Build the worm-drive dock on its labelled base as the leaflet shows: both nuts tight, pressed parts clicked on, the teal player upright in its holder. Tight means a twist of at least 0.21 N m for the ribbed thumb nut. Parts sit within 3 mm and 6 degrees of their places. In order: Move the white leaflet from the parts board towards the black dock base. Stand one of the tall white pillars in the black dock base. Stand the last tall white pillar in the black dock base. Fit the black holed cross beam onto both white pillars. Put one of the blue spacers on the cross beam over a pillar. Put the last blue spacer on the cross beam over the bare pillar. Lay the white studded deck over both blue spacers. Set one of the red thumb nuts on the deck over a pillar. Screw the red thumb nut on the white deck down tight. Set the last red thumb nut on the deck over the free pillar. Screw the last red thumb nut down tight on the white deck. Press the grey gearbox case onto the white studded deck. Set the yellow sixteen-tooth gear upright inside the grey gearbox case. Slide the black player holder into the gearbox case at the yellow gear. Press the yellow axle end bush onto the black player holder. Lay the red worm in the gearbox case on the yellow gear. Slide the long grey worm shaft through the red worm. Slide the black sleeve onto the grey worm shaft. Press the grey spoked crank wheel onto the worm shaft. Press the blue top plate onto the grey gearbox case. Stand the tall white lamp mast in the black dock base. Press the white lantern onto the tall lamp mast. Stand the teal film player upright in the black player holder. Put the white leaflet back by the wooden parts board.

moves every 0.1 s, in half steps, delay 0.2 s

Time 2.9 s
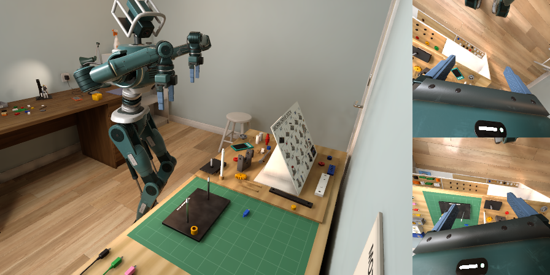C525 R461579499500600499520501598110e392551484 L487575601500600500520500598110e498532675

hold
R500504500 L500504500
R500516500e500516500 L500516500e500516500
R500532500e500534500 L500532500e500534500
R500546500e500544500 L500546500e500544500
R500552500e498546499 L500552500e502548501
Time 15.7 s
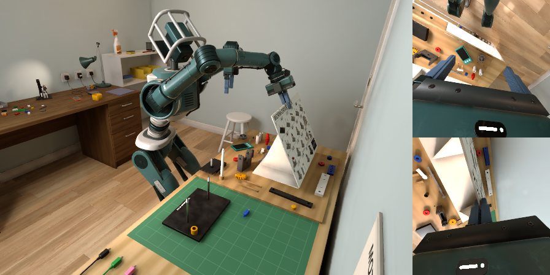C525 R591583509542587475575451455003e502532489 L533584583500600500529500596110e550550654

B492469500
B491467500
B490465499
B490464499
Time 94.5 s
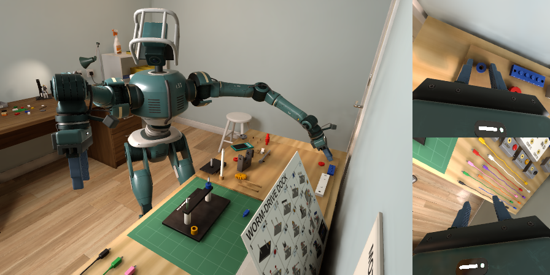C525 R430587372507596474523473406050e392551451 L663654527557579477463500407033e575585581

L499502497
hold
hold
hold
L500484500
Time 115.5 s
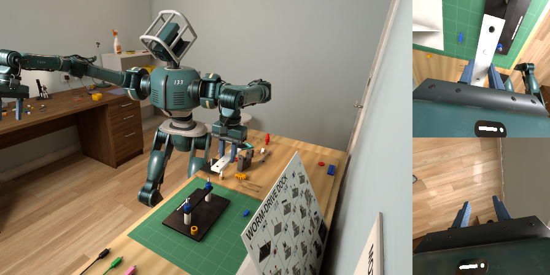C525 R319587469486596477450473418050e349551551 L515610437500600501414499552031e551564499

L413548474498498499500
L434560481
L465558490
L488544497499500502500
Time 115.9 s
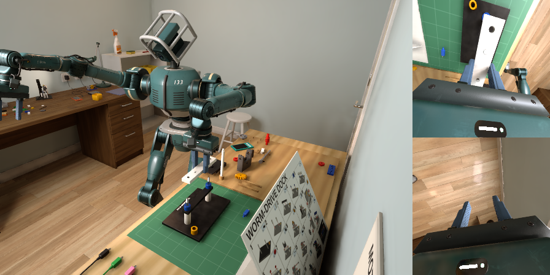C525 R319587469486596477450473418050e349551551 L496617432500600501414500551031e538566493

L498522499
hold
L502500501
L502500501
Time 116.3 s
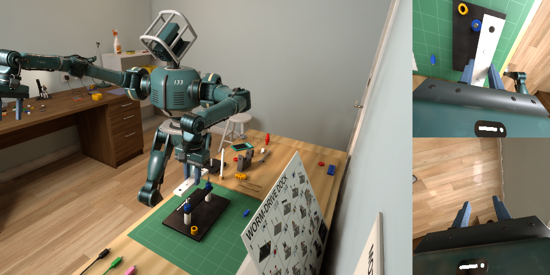C525 R320587469486596477450473418050e349551551 L491627431500600500414500551031e535571491

hold
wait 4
L511500494
L520500489501500498500
L526502485
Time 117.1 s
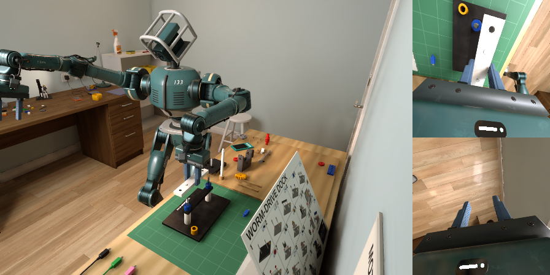C525 R319587469486596477450473418050e349551551 L491627431500600500414500551031e535571491

L525504487
L517510492
L506514496
L500516500
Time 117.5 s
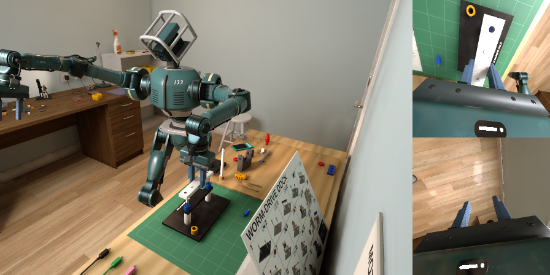C525 R319587469486596477450473418050e349551551 L496627428501600501414500551031e535571491

L500512500
L502506501
hold
L500500500
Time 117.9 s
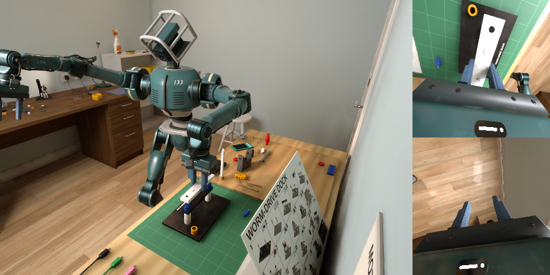C525 R319587469486596477450473418050e349551551 L497630427501600501414500551031e535573491

hold
hold
L500508500
L500518500
L500518500
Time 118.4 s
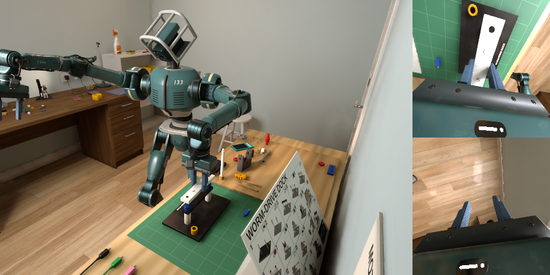C525 R319587469486596477450473418050e349551551 L497631427501600501414500551031e536573491

L500514500
hold
hold
hold
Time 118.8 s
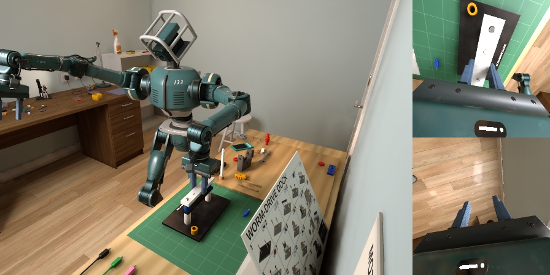C525 R319587469486596477450473418050e349551551 L497634427501600501414500551031e535574491

L499502502
L497500503498498499500
L501498498
L502496496500502500500
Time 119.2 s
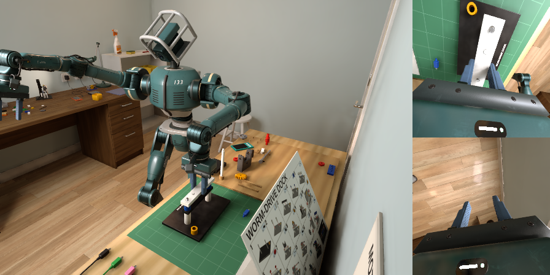C525 R319587469486596477450473418050e349551551 L497634428501600501414500551031e535574491

L502498501500504500500
L503500503
L500500500500500500500
L497500497500498500500
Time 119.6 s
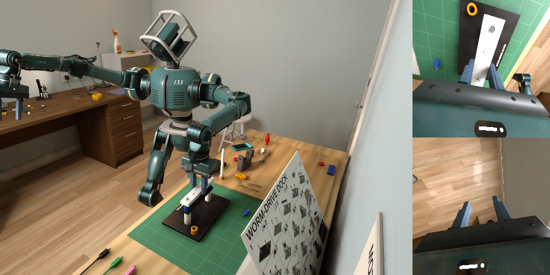C525 R319587469486596477450473418050e349551551 L497634428501600500414501551031e535574491

L501500498
L504500500500500500500
L501500503500502500500
L498500504500504500500
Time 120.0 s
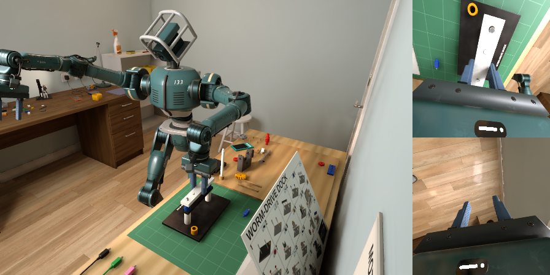C525 R319587469486596477450473418050e349551551 L497634427501600500414501551031e535574491

L497502501500502500500
L500504500
L501504498
L501502498500500500500
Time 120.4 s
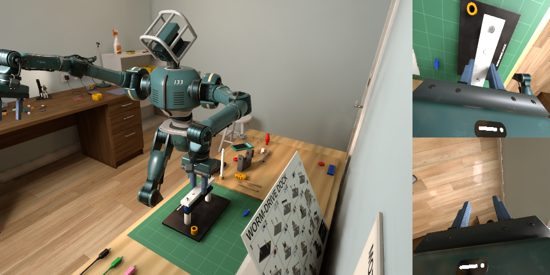C525 R320587469486596477450473418050e349551551 L497634428501600500414501551031e536574491

hold
hold
L500504500
L500510500e498496499
L500512500
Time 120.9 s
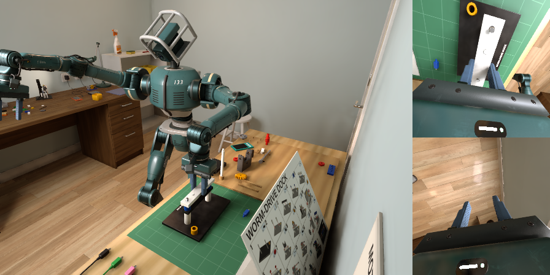C525 R319587469486596477450473418050e349551551 L497635427501600501414501551031e535575491

L500508500
L502506501
hold
hold
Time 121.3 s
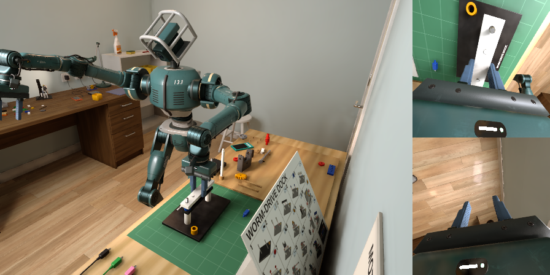C525 R319587469486596477450473418050e349551551 L497636427501600500414501551031e536574491

L500502500
L500500500503500499515
hold
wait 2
L499496502
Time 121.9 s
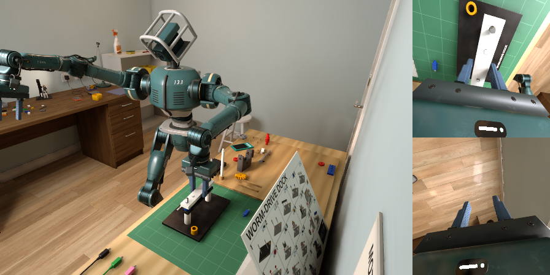C525 R319587469486596477450473418050e349551551 L497636427501600501414500551042e535575491

L500478500
L500458500
L498452499
L500458500
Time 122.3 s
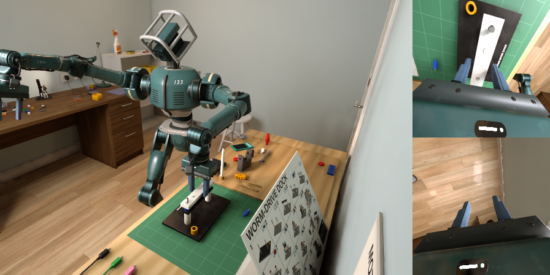C525 R319587469486596477450473418050e349551551 L497635427501600501414500551046e535574491

L500476500
L500492500
hold
hold
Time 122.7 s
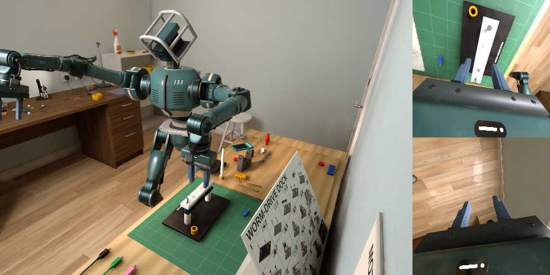C525 R319587469486596477450473418050e349551551 L497626427501600501414500551046e535570491

L489492506
L477484514
L464474524
L458470528
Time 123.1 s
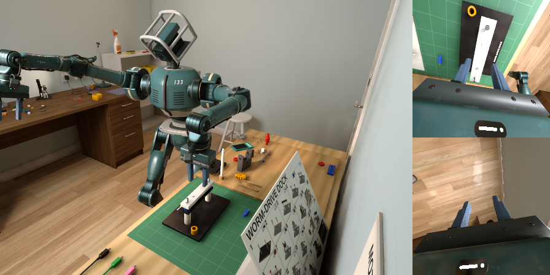C525 R320587469486596477450473418050e349551551 L495625428501600501414500551046e535570491

L462474523
L474482515
L488492508
hold
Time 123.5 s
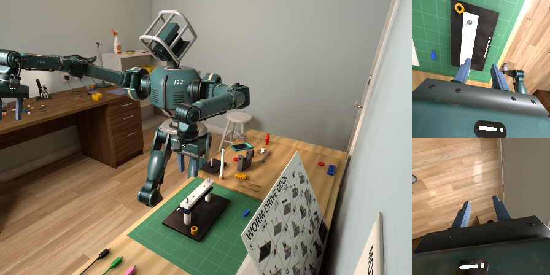C525 R319587469486596477450473418050e349551551 L487619434501600501414500552046e534567491

hold
hold
B500500503
B501499511
B502498522
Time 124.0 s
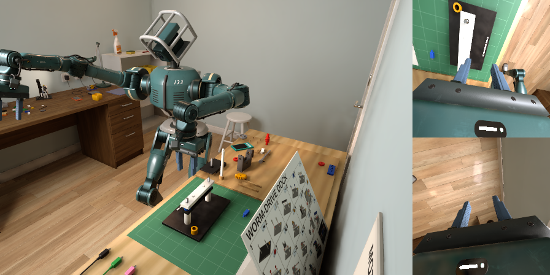C525 R320587468486596477450473418050e349551551 L486618434501600501414500551046e533566491

B504498533
B505497543
B505496552
B506496561
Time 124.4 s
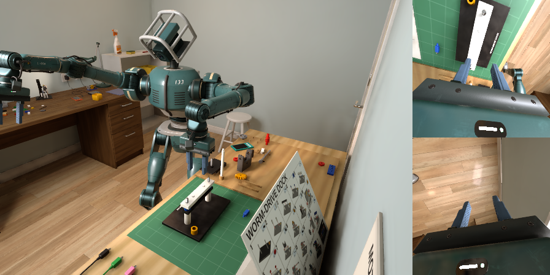C525 R331587454489596476458473413050e352551539 L500619436501600501410500543046e542566498

B507495567
B507495572
B507495575
B508495576
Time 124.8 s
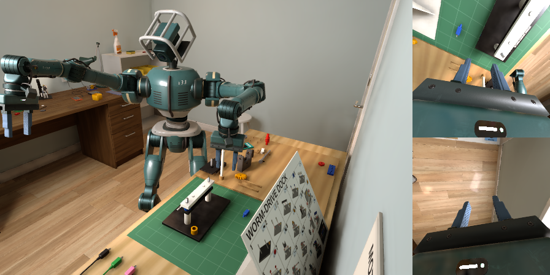C525 R355587431493596474474473407050e359551522 L525619443500600501404500526046e553566509

B508495576
B507495574
B507495570
L499498502 B507495565
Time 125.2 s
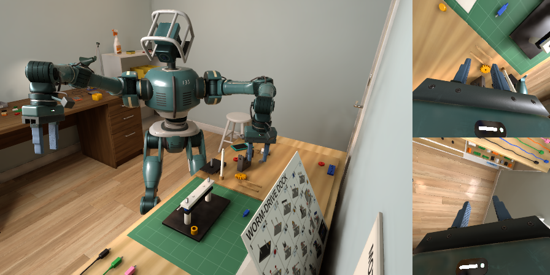C525 R392587408499596473496473404050e376551497 L555619459500600501400500503046e567566529

B506496558
B505497549
B504497540
B502498529
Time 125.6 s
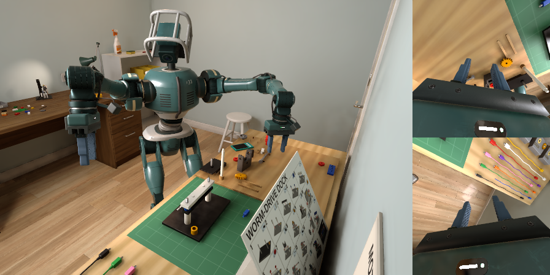C525 R427587396504596474515473405050e394551480 L576618477500600501401500484046e575566550

B501499518
B501499507
hold
hold
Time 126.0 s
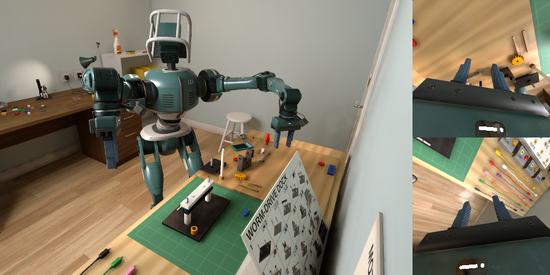C525 R441587393506596474522473406050e404551473 L584618486500600501403500476046e577566560

hold
hold
hold
hold
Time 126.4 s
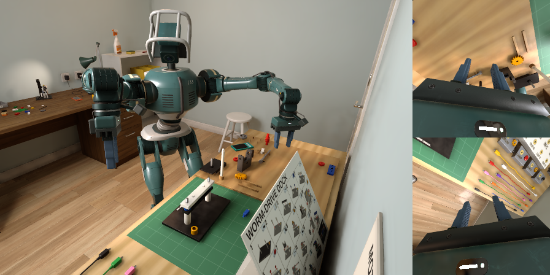C525 R441587393506596474522473406050e404551473 L584618486500600501403500476046e577566560

R516496520505498493497
R534492543510496487500
R551496565511496483500
R563504581511496483500
R569508588510496487500
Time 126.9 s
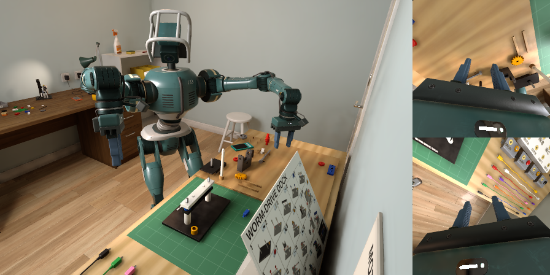C525 R444586398511597478522475406047e401550473 L584618486500600501403500476046e577566560

R572512591509496489500
R572514591509496489500e484492506
R570516591508496491500
R568518590508498491500
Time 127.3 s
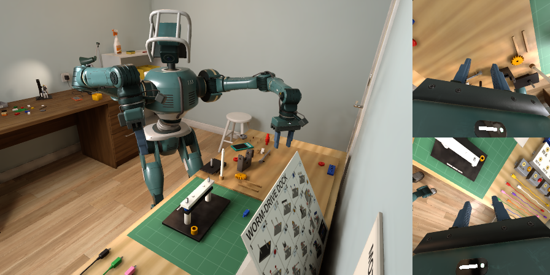C525 R461588419523596486523480405047e392549476 L584618486500600501403500476046e577566560

R568520590508498491500
R569524588508498491500
R569526588508496492500e518494499
R569524588506496492500e524490499
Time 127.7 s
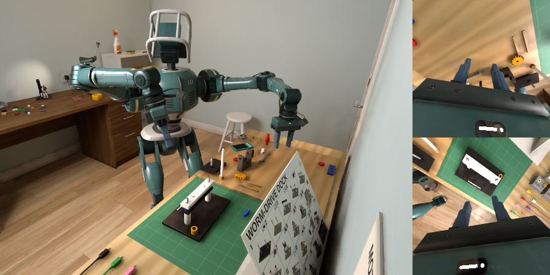C525 R474591436529595491523484404047e392548476 L584618486500600501403500476046e577566560

R567524587506498492500e527492498
R565530586508498492500e532496496
R565532586506498492500
R565532586506496492500
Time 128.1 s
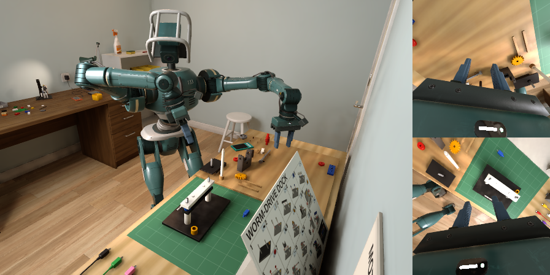C525 R489597456534594496524487404047e397547476 L584618486500600501403500476046e577566560

R565534586506496492500
R566538585506498492500
R564538584508498491500e559496503
R563542583508498491500
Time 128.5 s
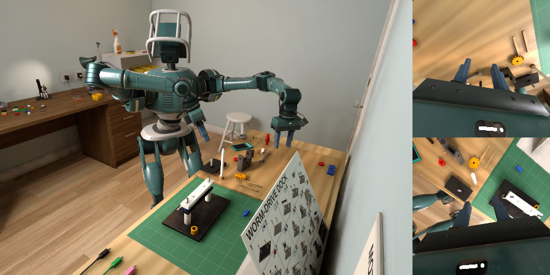C525 R504605475540592501526489404047e407546475 L584618486500600501403500476046e577566560

R562546580506498492500
R562550580506496492500
R560554578507496490500
R558560574507496488500
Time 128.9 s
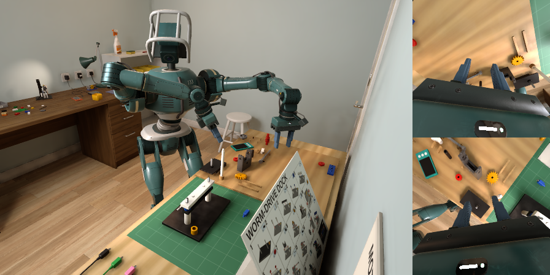C525 R518614494546589506526493404047e421546476 L584618486500600501403500476046e577566560

R553564570509496489500
R547572559510498487500
R538578549510496487500e557534513
R523566532507496490500e540532508
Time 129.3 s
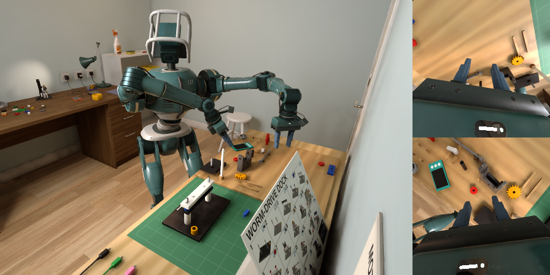C525 R531627511552585513529497404047e438551478 L584618486500600501403500476046e577566560

R513544516505498493500e520530500
R506522507e509516499
R502508501501500498500
hold
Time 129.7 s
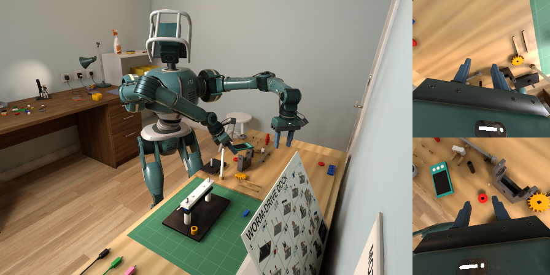C525 R537641519558579519531500405047e447559480 L584618486500600501403500476046e577566560

hold
hold
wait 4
R511512500
R523528503
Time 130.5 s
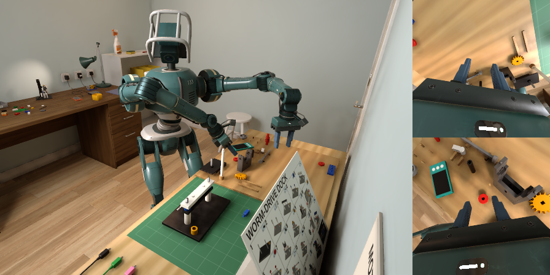C525 R537642519558579519531500405047e447559480 L584618486500600501403500476046e577566560

R522536505501502498500
R518536503
R512534503
R507530503
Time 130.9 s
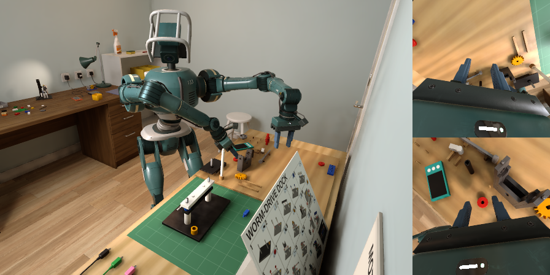C525 R541647519559579519530500405047e451564481 L584618486500600501403500476046e577566560

R504516500
hold
R500500500
R499500502500500500460
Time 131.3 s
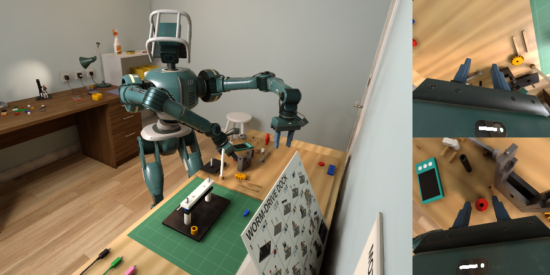C525 R543653520559578519530500405047e453569481 L584618486500600501403500476046e577566560

R500500500500500500460
R500500500500500500460
R500500500500500500463
hold
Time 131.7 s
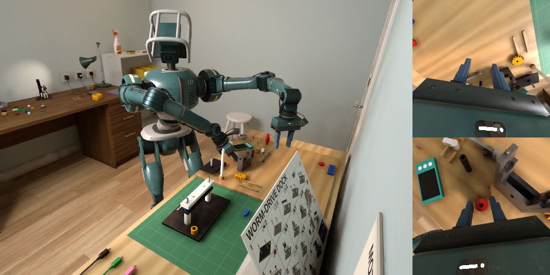C525 R543653520559578519530500405033e453569481 L584618486500600501403500476046e577566560

hold
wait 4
R500482500
R497462501e496464505
R480450507500502500500e484450502
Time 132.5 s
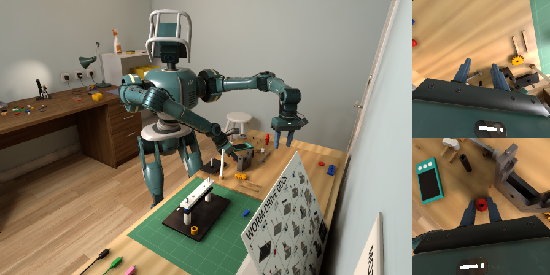C525 R543653520559578519530500405026e453569481 L584618486500600501403500476046e577566560

R460446511500504500500e466454492
R439440505500508500500
R423438493500510500500
R417442476500510500500
